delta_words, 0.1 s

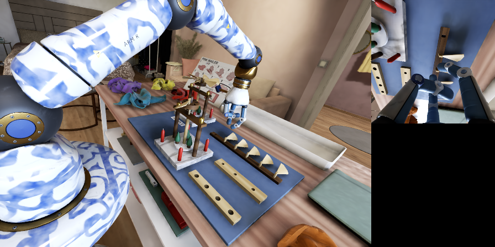R 216 288 593, -3 100 -3, 97 3 25, 28, tips 0 28 103, 16 10 147, -16 9 147. Base. Camera 408, 7 47 88, 99 -14 0

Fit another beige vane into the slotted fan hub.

R right 5 down 19 away 8 tipaway 1 ccw 9 open 1t500500500i501499500m499500500
